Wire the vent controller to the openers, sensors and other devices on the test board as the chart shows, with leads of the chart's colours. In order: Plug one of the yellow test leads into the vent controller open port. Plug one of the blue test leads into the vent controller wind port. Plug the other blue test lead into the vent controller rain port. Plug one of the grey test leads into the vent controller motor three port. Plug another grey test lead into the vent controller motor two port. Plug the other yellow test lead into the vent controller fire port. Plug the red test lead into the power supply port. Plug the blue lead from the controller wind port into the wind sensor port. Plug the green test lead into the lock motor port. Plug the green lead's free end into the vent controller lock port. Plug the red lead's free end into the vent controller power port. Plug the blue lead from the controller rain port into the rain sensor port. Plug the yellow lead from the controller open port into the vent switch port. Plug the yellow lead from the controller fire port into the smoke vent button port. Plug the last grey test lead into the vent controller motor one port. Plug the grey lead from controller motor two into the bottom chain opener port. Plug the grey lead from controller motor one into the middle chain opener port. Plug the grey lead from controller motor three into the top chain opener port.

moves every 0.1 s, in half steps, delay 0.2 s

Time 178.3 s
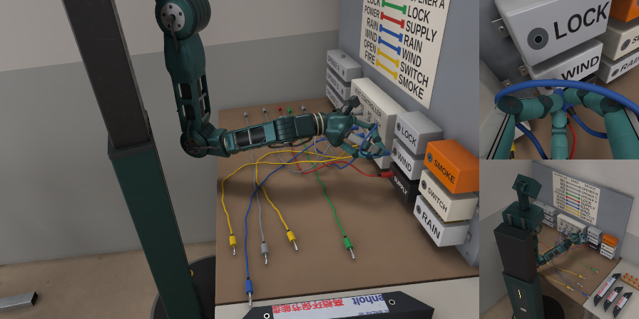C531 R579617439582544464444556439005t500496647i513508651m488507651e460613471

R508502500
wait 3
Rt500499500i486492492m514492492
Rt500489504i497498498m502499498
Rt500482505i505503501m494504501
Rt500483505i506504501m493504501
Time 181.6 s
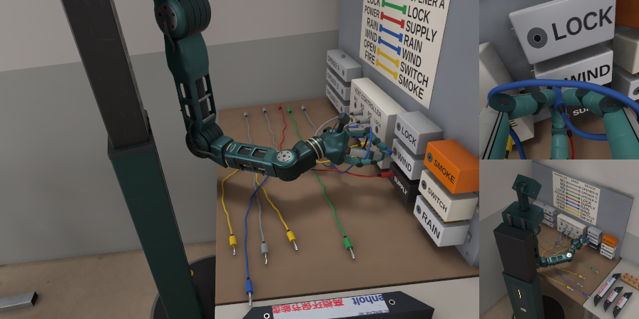C531 R580618438597520486476567430009t500487650i511507650m489506650e465614469

hold
R507500498
R500500500
R500500500
R500500500
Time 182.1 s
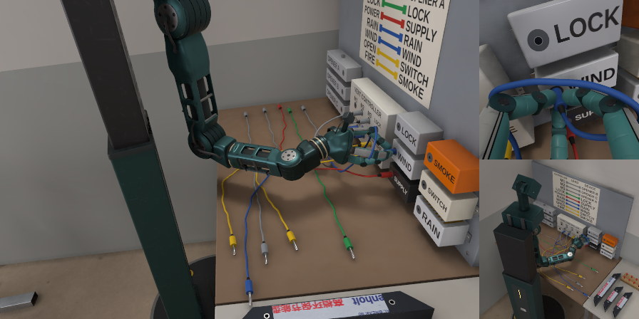C531 R582618438597520486476567430009t500487649i511506650m489506650e466614468

hold
Rt500513493i481489487m519489488
Rt500509496i485491491m515491492
Rt500505498i490494495m510494495
Rt500498501i500500499m500500499
Rt500492502i506504502m493504502
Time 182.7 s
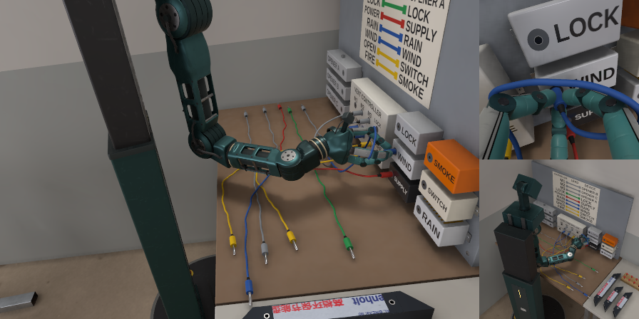C531 R582619438597520486476567430010t500487650i511507650m489506650e466614469

Rt500492502i507504502m492504502
Rt500492502i507504502m492504502
Rt500495501i506504501m497502501
R494500500t500497501i505503501
R487498499
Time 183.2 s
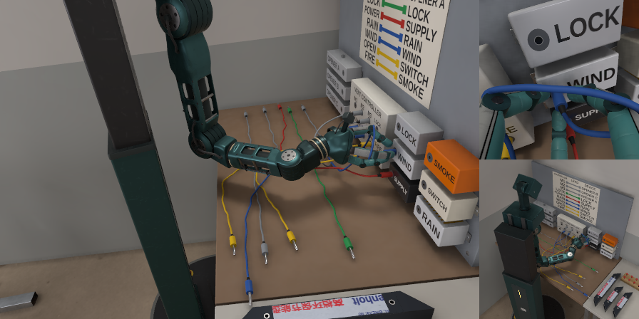C531 R582619438597520486476567430027t500478653i518510652m481511652e466614469

R475496501
R463492501499500501500t500503500i499499500m503499500
R452488499499500513500t500506498i494497498m506496498
R443482493498500526500t500515494i485491492m516491492
R436480489498500531500t500520490i478488486m524486485
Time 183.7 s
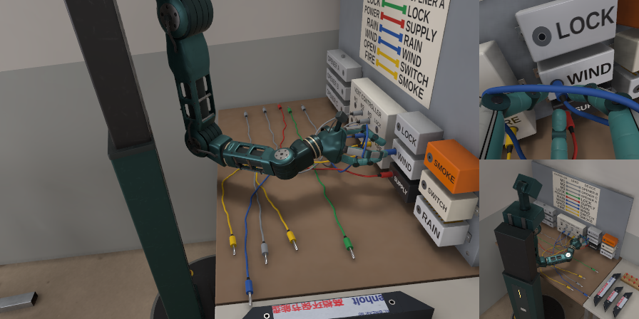C531 R577618439597522487475566430025t500478653i517510652m482511653e463613471

R430480487498502534500t500512495i485491490m515492492
R429480491498502534500t500502500i494497496m503498500
R435480494498502534500t500499502i499499500m499500502
R446486496498500537500t500490504i510506504m488507506
R455488496498500534500m489506505
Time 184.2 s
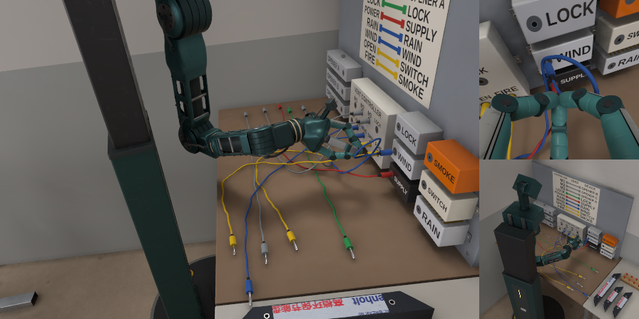C531 R562614437587547486458556428000t500491648i507504648m494503647e458613476

R472492495499502521500
Rt500497501
hold
R499500501
R500498497t500497500i502501500m497501500
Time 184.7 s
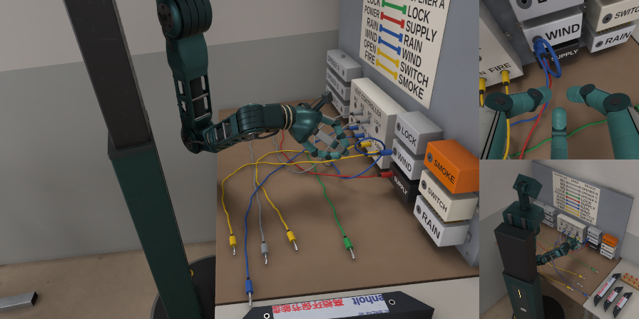C531 R553612436576563485448546429022t500481652i517510652m484509652e459613476

R494484483493506499500
R490470466489512498500t500498500
R489480454483520503500
R491496448481524509500
R494512451481524515500
